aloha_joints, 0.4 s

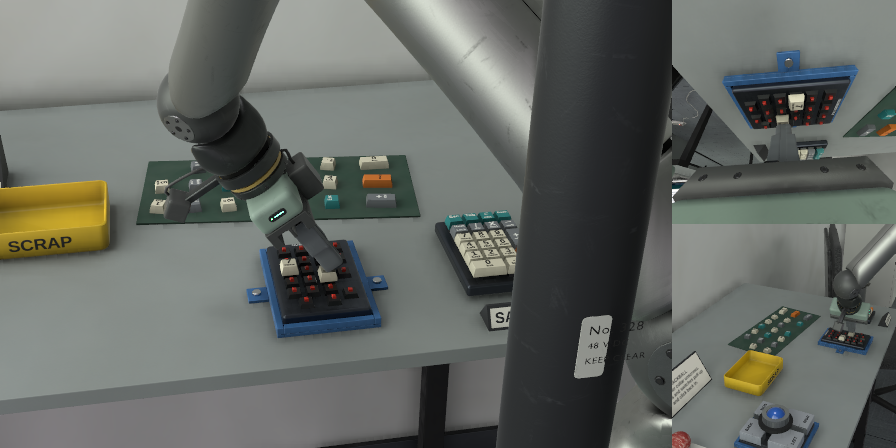R joints -44 46 -15 99 -21 55 -44, 494 162 51, 1 -55 -84, 100 1 0, 0. Torso joints 515. Camera -424 318 647, 84 -15 -51, -18 -98 0
[-0.760, 0.804, -0.267, 1.735, -0.373, 0.965, -0.772, 0.00, 0.515]

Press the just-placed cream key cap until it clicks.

[-0.759, 0.801, -0.287, 1.717, -0.340, 0.962, -0.697, 0.24, 0.514]
